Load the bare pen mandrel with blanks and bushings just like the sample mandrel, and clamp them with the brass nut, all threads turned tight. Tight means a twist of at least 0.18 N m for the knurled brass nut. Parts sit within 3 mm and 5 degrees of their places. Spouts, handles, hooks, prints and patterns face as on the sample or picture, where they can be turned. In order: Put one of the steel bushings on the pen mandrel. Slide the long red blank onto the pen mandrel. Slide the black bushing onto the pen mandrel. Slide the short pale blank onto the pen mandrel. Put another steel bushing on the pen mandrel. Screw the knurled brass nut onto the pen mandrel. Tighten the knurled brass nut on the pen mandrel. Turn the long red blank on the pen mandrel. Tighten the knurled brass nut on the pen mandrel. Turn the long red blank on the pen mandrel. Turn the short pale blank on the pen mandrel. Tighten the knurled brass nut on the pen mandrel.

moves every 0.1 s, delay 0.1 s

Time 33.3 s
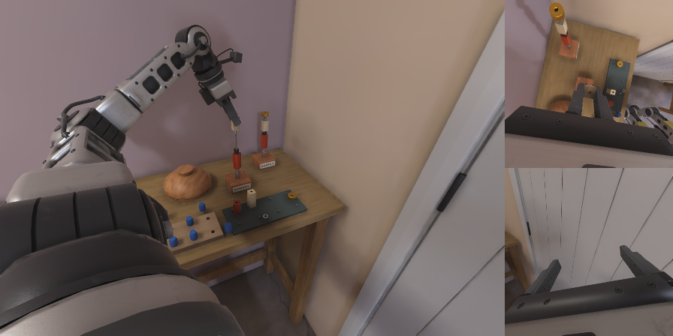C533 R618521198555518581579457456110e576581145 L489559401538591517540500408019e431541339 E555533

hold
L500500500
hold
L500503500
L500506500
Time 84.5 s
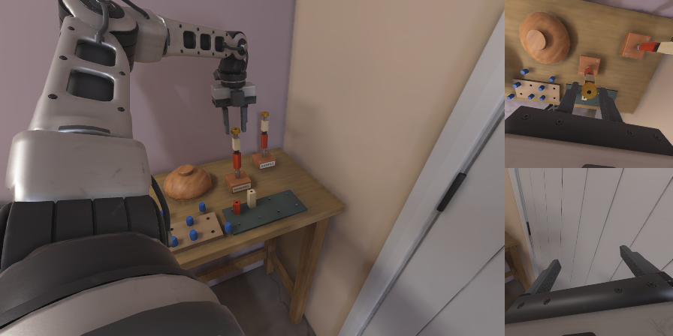C533 R618521198555518581579457456110e576581145 L488566400500600500594500534036e448503341 E555533

hold
L499501500500513500500
L499501500500536500493
L500501499500554501500
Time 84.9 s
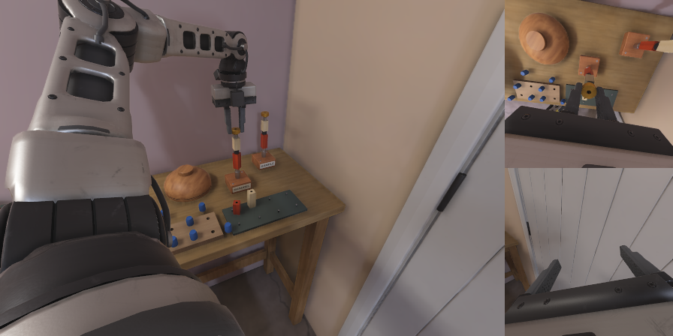C533 R618521198555518581579457456110e576581145 L488566401500600500596500528026e448504341 E555533

L500501499500561501500
L499501499499562500500
L499501499499562500500
L499501499500562501500
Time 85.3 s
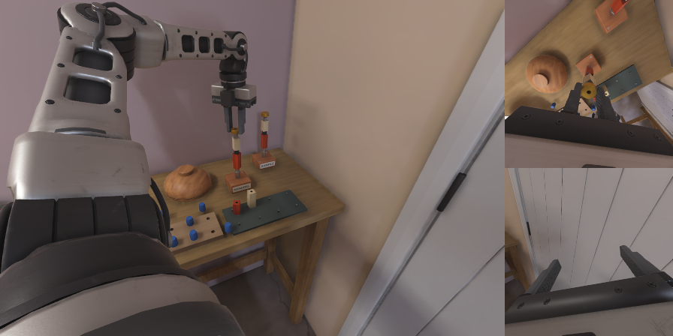C533 R618521198555518581579457456110e576581145 L488566401500600500587500450027e447507342 E555533

L500501500500561500500
L500501500500549500500
L500501500500526500500
hold
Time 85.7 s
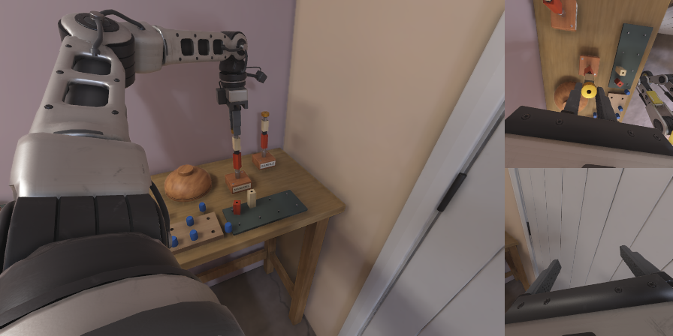C533 R618521198555518581579457456110e576581145 L488566400500600500525500403027e446509342 E555533

hold
hold
hold
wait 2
L501501500500520500500
